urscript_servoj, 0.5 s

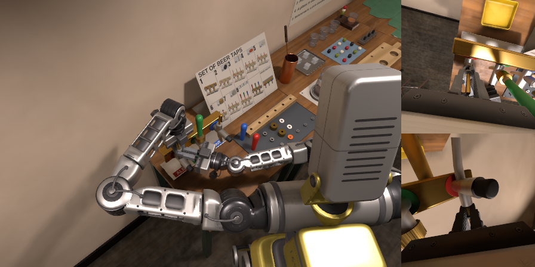R joints 59 -17 -98 76 -39 -29 -79, 346 365 183, 37 93 0, -93 37 0, 10. L joints 130 82 -123 118 -83 94 -110, 348 369 208, 0 0 -100, 59 -81 0, 22. Torso joints 472. Base. Camera -179 304 1052, 57 -2 -82, -7 -100 -3
servoj([1.0230, -0.3046, -1.7188, 1.3231, -0.6863, -0.5097, -1.3772]) # right
rq_move(233) # right
servoj([2.2773, 1.4394, -2.1526, 2.0622, -1.4405, 1.6374, -1.9125]) # left
rq_move(205) # left
set_torso([0.472])
set_base([0.000, 0.000, 0.0000])

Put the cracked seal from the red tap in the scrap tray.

servoj([1.0228, -0.3054, -1.7189, 1.3225, -0.6859, -0.5102, -1.3777]) # right
rq_move(255) # right
servoj([2.3127, 1.4206, -2.0979, 2.0372, -1.3859, 1.7115, -1.9120]) # left
rq_move(254) # left
